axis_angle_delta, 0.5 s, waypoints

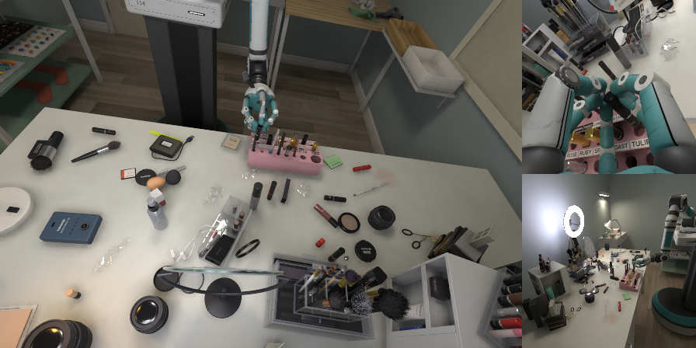R 494 394 144, 96 13 -24, -23 -6 -97, 22, tips 0 -18 143, 15 -5 142, 14 14 143, -14 13 143, -15 -5 142. Base. Camera 1072 357 661, -60 8 -80, -6 99 14

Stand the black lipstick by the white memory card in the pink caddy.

position: -0.4 0.5 -1.2; rotation: 0.48 0.71 -0.52 0.1; gripper: 0.7; thumb: 0.0 0.0 0.0; index: -0.1 0.0 0.0; middle: -0.6 -0.2 -0.2; ring: 0.6 -0.2 -0.2; little: 0.1 0.0 0.0
base: 0.0 0.0 0.0
